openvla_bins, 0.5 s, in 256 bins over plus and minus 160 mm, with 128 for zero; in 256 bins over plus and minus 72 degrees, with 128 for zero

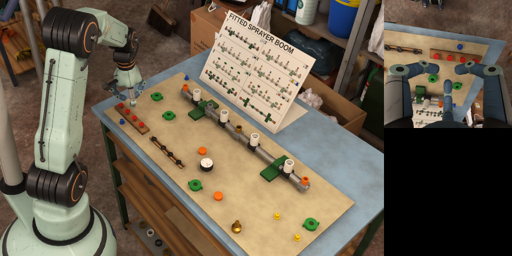R -213 -95 1464, 0 71 70, -31 -67 68, 32, tips 0 -27 133, 20 11 133, -20 11 133. Base. Camera 1104, 0 -70 -71

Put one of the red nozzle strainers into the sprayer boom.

110 139 181 128 136 136 50 128 130 128 128 128 128 128 128 128 128 128 128
